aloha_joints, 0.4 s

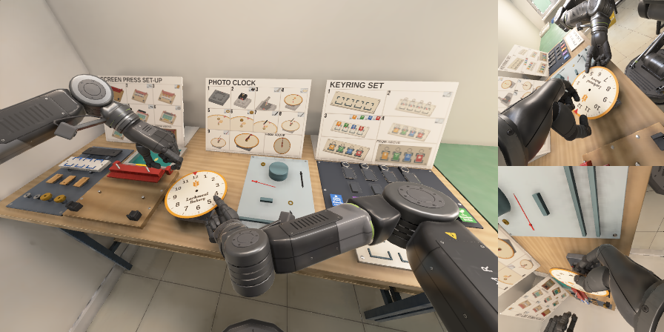R joints 89 6 -94 123 -157 80 81, 423 160 880, 75 66 4, 3 3 -100, 0, tips 16 41 124, 24 53 125, 9 53 125, -10 43 56, -22 42 51. L joints 125 67 -106 91 135 -81 -67, 468 310 939, 0 -3 -100, 0 100 -3, 19, tips 17 -23 106, 17 -70 108, 6 -43 74, -10 -40 66, -21 -40 59. Torso joints 169. Base. Head 10 32. Camera 175 18 1255, 72 14 -68, 17 -99 -3
[2.179, 1.171, -1.843, 1.586, 2.355, -1.419, -1.174, 0.19, 0.017, -0.023, 0.106, 0.017, -0.070, 0.108, 0.006, -0.043, 0.074, -0.010, -0.040, 0.066, -0.021, -0.040, 0.059, 1.561, 0.108, -1.647, 2.155, -2.739, 1.390, 1.416, 0.00, 0.016, 0.041, 0.124, 0.024, 0.053, 0.125, 0.009, 0.053, 0.125, -0.010, 0.043, 0.056, -0.022, 0.042, 0.051, 0.169, 0.000, 0.000, 0.000, 0.173, 0.559]

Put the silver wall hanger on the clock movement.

[2.179, 1.171, -1.843, 1.586, 2.355, -1.419, -1.174, 0.19, 0.017, -0.023, 0.106, 0.017, -0.070, 0.107, 0.006, -0.043, 0.075, -0.010, -0.040, 0.066, -0.022, -0.040, 0.058, 1.543, 0.068, -1.662, 2.140, -2.772, 1.426, 1.439, 0.00, 0.016, 0.063, 0.114, 0.022, 0.045, 0.122, 0.005, 0.040, 0.118, -0.011, 0.043, 0.056, -0.021, 0.041, 0.051, 0.169, 0.000, 0.000, 0.000, 0.172, 0.559]
